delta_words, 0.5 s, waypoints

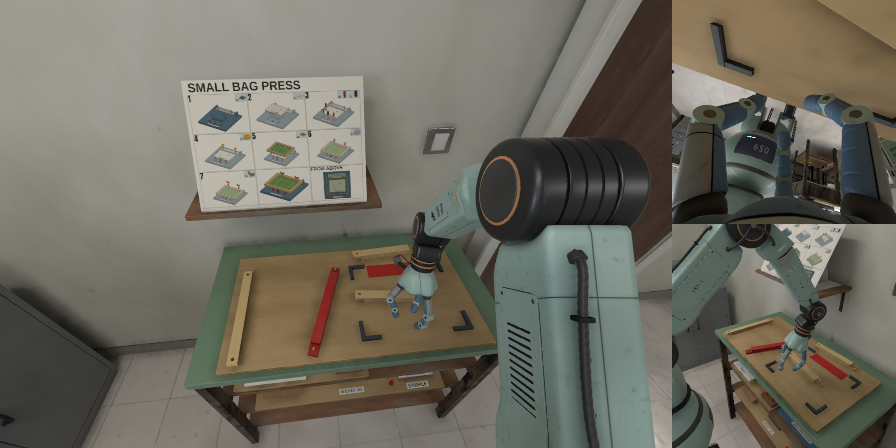R 196 642 364, -10 94 -32, 99 6 -13, 52, tips 0 -34 147, 30 17 146, -30 17 146. Base. Camera 741, 0 66 75, 100 0 0

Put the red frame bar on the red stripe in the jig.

R left 180 down 17 away 69 tipaway 23 cw 4 tipright 9 open 1t500500500i500500501m500500501 B500500500
